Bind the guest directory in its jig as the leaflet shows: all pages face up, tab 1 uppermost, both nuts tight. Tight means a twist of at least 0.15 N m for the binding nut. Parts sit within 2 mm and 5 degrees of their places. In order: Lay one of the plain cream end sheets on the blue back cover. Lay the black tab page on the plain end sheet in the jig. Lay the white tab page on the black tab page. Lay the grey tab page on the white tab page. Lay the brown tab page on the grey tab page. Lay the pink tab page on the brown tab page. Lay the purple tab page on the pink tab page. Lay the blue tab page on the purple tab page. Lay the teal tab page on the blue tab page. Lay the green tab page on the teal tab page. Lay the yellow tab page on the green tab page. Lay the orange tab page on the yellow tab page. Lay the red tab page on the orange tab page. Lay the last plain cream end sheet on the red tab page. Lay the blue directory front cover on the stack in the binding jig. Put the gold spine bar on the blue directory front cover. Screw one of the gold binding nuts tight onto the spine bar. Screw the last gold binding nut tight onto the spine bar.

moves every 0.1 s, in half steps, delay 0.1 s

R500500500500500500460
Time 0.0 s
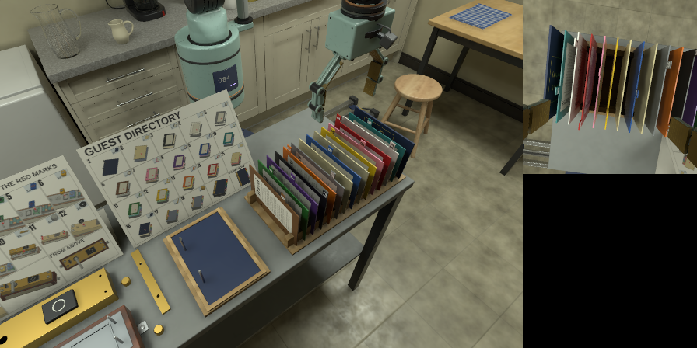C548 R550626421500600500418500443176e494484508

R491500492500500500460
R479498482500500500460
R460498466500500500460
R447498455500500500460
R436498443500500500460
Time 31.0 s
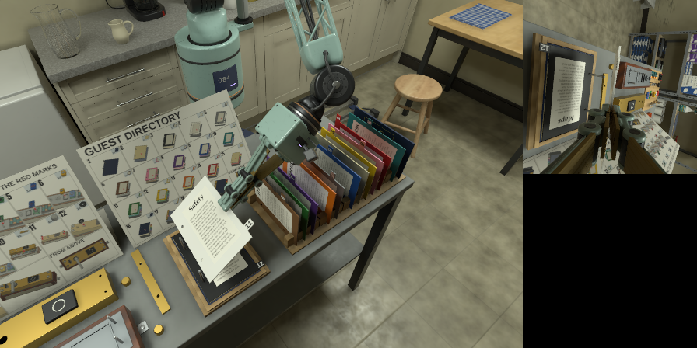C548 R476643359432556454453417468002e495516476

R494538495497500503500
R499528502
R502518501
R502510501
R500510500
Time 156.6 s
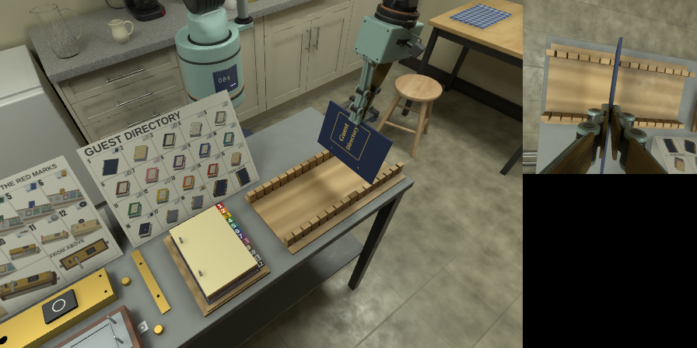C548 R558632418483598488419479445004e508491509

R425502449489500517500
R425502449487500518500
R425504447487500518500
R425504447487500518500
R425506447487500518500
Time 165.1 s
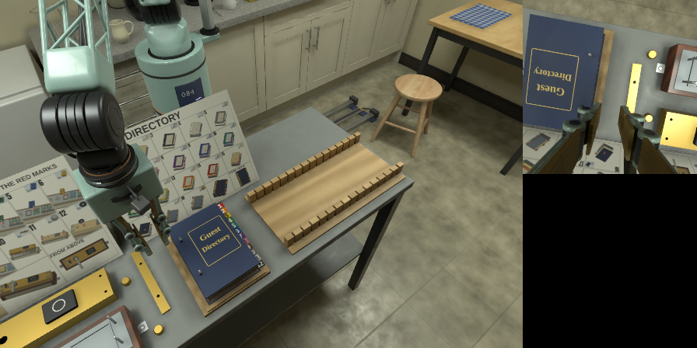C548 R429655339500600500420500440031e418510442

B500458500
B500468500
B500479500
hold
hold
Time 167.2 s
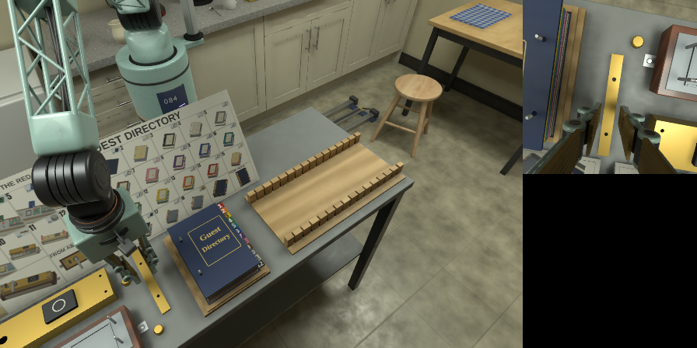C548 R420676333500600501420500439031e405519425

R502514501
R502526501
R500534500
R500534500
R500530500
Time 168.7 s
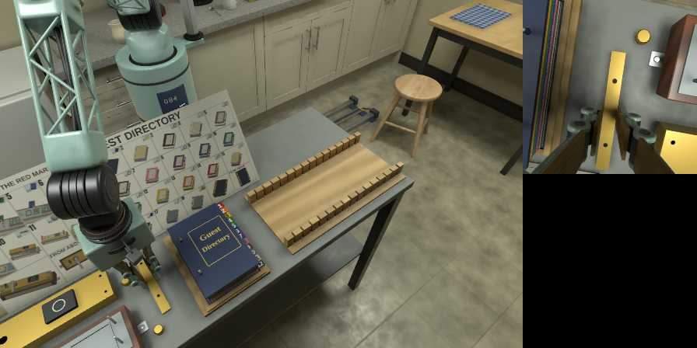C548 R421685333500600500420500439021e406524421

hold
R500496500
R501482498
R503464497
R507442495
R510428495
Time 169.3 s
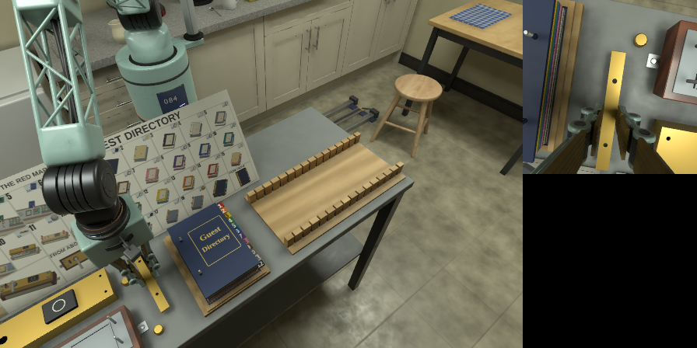C548 R421680333500600500420500439021e406522423

R518420497500502500500
R531422500
R556446511503502500500
R577478521503504500500
R578500522502504501500
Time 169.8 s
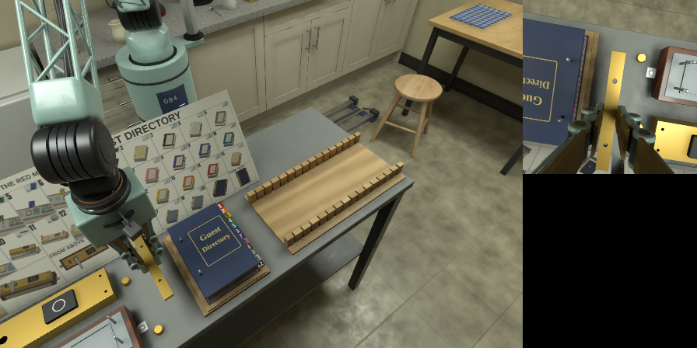C548 R428662333500600500419500441021e409512430

R567502520500504500500
R548502514
R532502512500502497500
R516500506
hold
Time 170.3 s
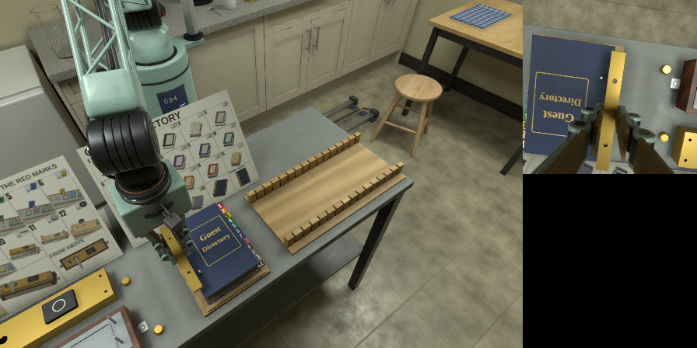C548 R445663338499600500417499444021e418512432

R500500500
hold
hold
hold
R514500509
R523502517
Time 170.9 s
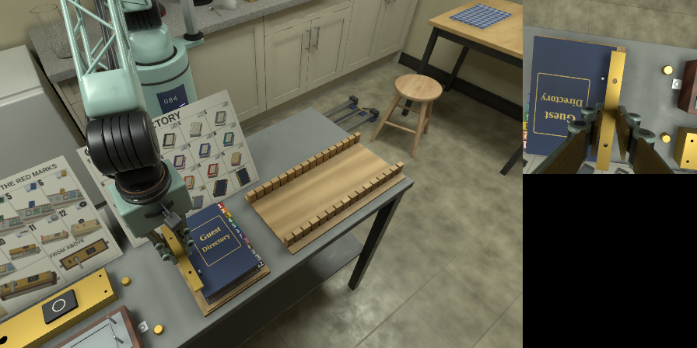C548 R445663338500600500417500444021e418512432

R521506515
R514512509
R505516504
R500514500
R500508500
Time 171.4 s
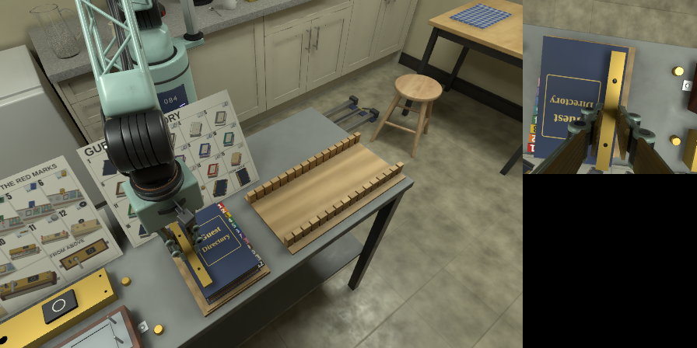C548 R449665341499600500418499443021e421512433

hold
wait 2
R500500500
hold
R500502500
R500504500
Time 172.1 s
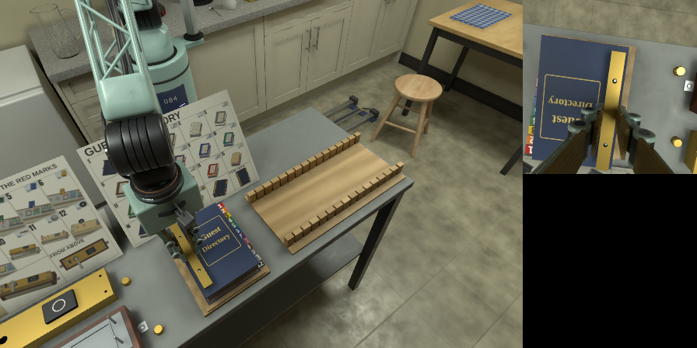C548 R449666341500600500418500443021e421513433

R500506500
R498504499
R498504499
R498506499
R500508500
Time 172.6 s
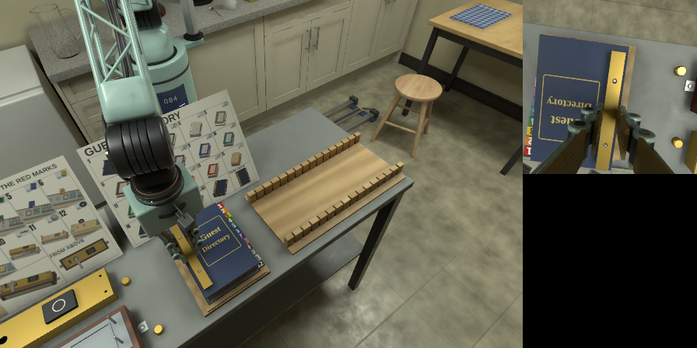C548 R449668341500600500417500444021e421513432

R500506500
R500506500
R500504500
R500502500
hold
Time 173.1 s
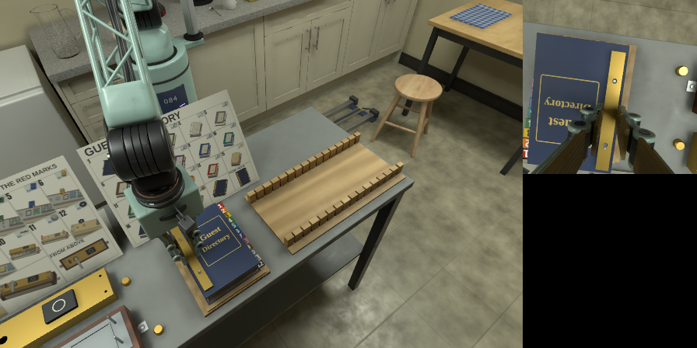C548 R449669341500600500417500444021e421514432

hold
R500500500500500500515
R500500500500500500513
hold
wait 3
R500488500
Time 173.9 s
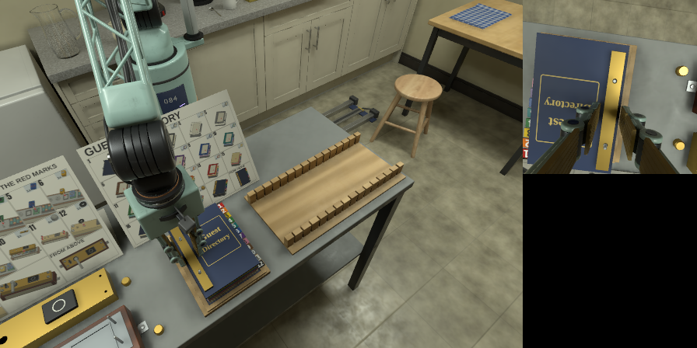C548 R449669341500600500417500444034e421514432

R500468500
R488456498500486500500
R467460493500466500500
R447476489500448500500
R435492487501436498500
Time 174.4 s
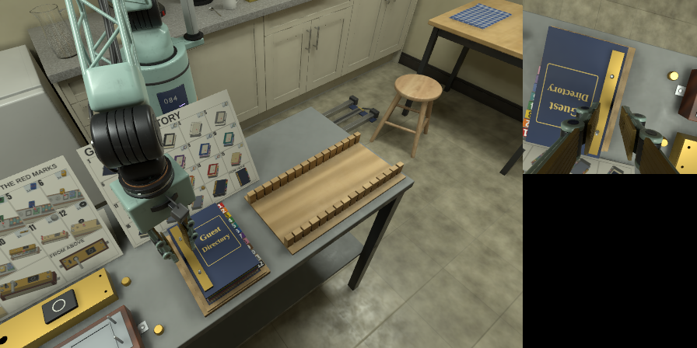C548 R444661340500600499428499430034e419510434

R431502486502430501500
R426506485502430501500
R428504486500432500500
R428504486500430500500
R429504485499430502500
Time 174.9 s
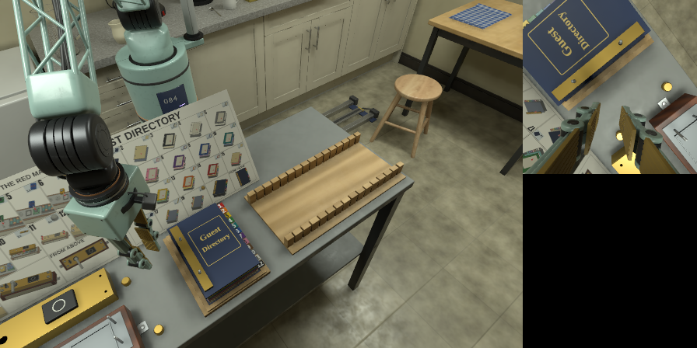C548 R427661336501600500479500402034e408510432

R431506486499430502500
R429510487499432502500
R442532488499444502500
R460558492499460502500
R478564495500478503500
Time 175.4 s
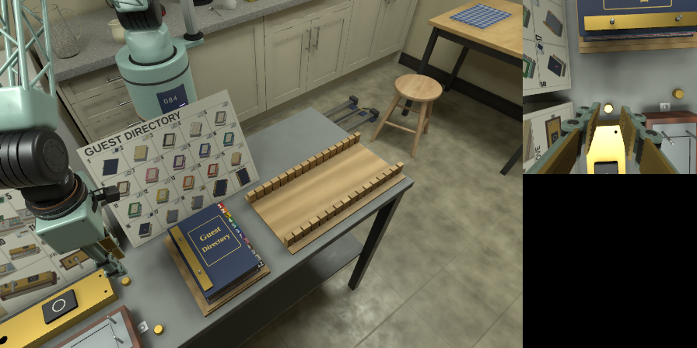C548 R408666333501600500544500410034e397512428

R491550498
R500526500
hold
hold
hold
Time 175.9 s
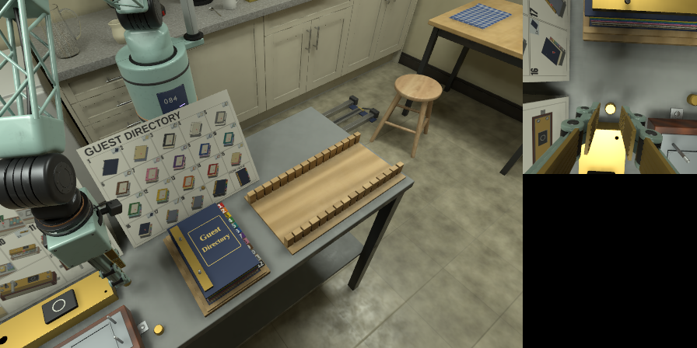C548 R406675332500600501549500413034e396518424

R500514500
R500528500
R500536500
R500534500
R498530499
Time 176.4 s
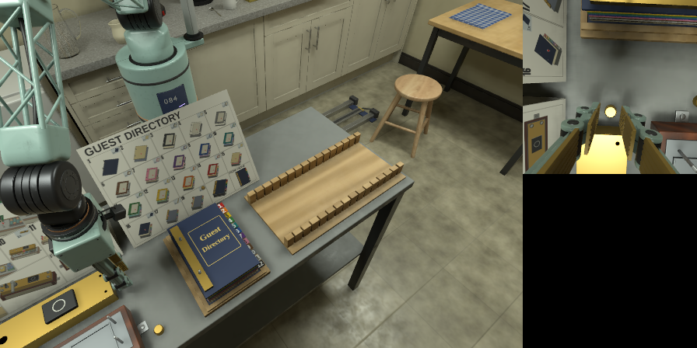C548 R406681332500600501549501413034e397520422

R500524497
R500512500
hold
hold
hold
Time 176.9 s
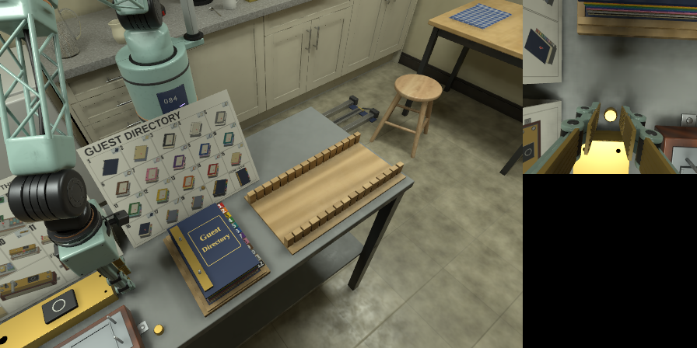C548 R406685332500600500549501413034e397523420

R501500498500500500466
hold
R500500500
hold
hold
hold
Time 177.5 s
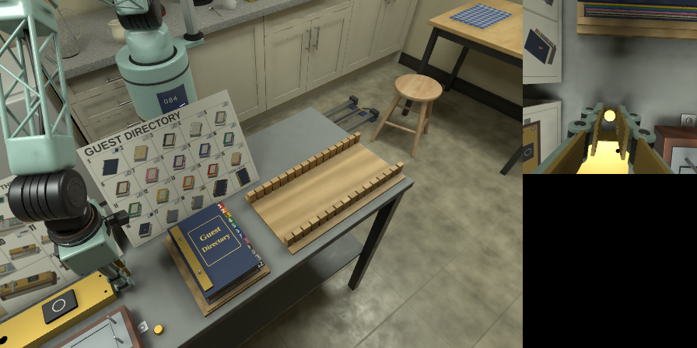C548 R406685332500600500549500413020e397523420

R502488501
R504468501
R509440505
R512418508
R524412518500488500500
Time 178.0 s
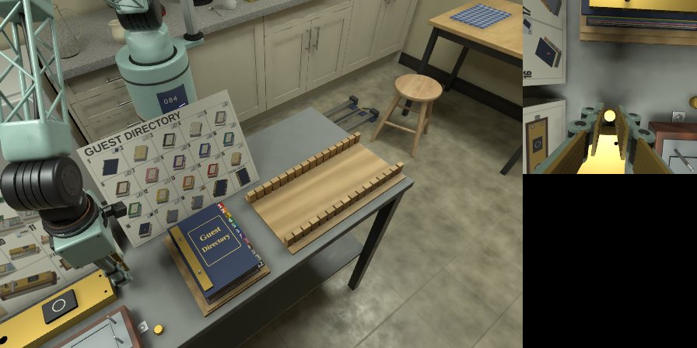C548 R407676333500600500549500413020e397519423

R544420529503466500500
R563446543503446500500
R574476549502432501500
R575498553502426501500
R577504555503424500500
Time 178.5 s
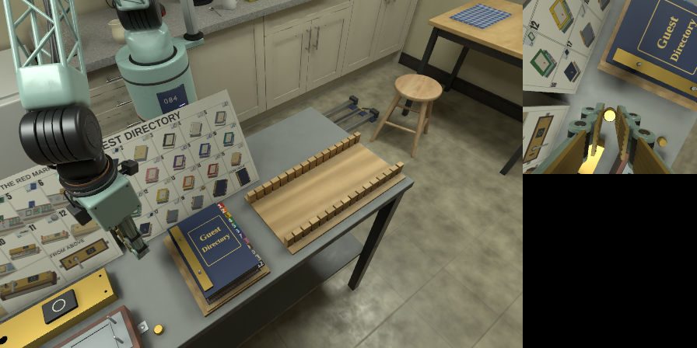C548 R422662343500600498581499442020e404505434

R574502552504426498500
R565502547504434498500
R553502537503446500500
R538502527501462498500
R523500517501478498500
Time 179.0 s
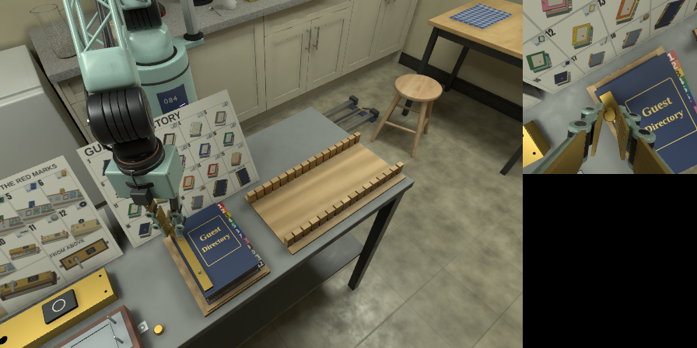C548 R439663355499600499600501499020e415501441

R509500508503490497500
hold
hold
hold
R502502488500498500500
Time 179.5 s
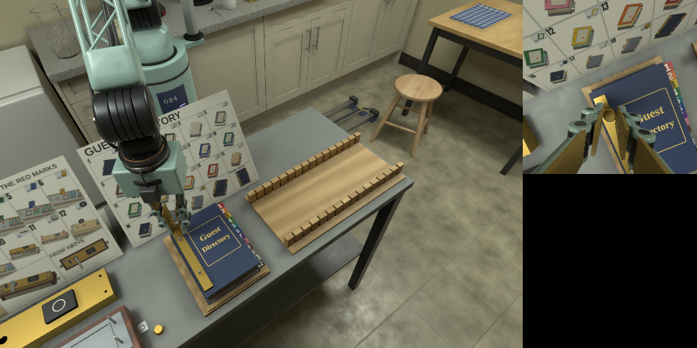C548 R441663356500600500600500506020e416500442

R502506479500494500500
R502510479500494500500
R502510486
R501512493
R500514497
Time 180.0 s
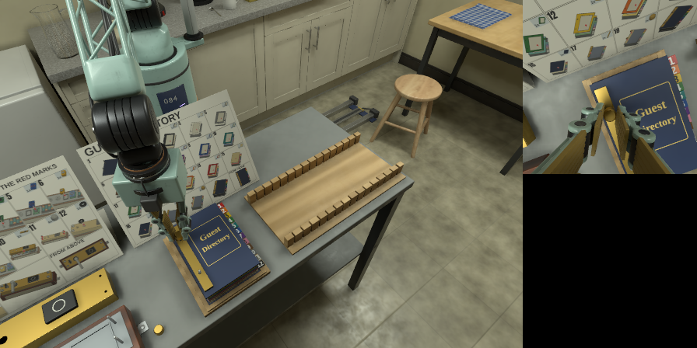C548 R441665352500600501600500509020e416504439

R500514500
R500510500
R500506500
hold
hold
R502502501500532500500
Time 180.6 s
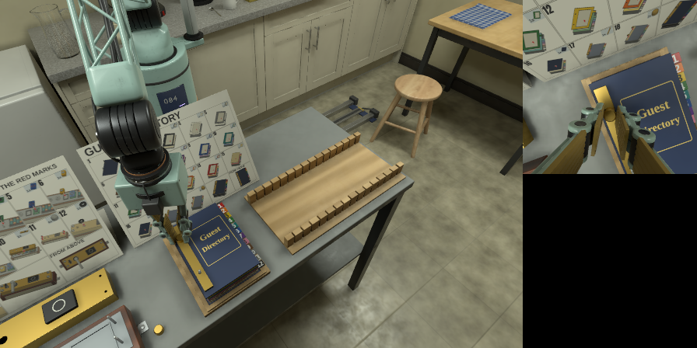C548 R441667352500600500600500509020e417505438

R502502501500566500500
R502502501500580500500
R502502501500580500500
R502502501500580500500
R502502501500580500500
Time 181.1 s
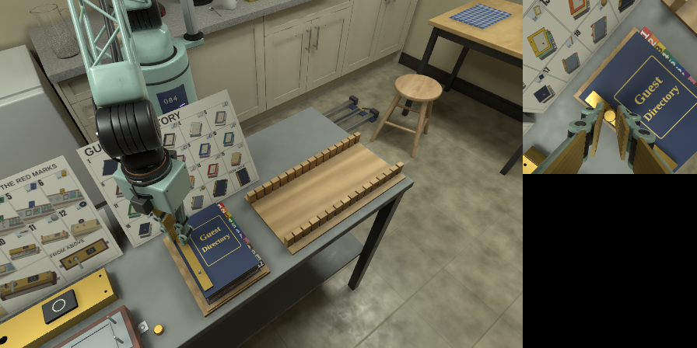C548 R441667352500600500590500456020e417505438

R500502500500580500500
R501502498500580500500
R501502498500580500500
R501502498500580500500
R501502498500580500500
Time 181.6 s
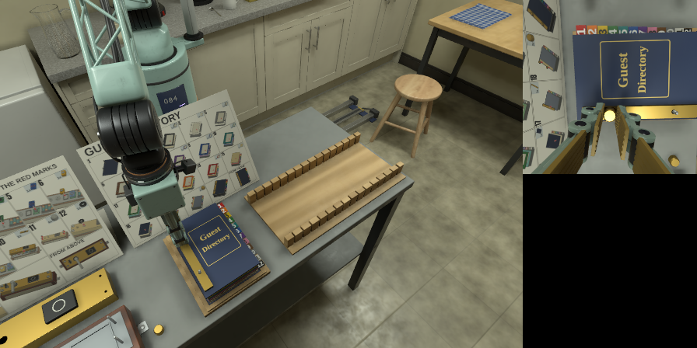C548 R442667352500600500535500406020e417505438

R501502498500580500500
R501502498500580500500
R501502498498580499500
R501502498498580499500
R501502498500580500500
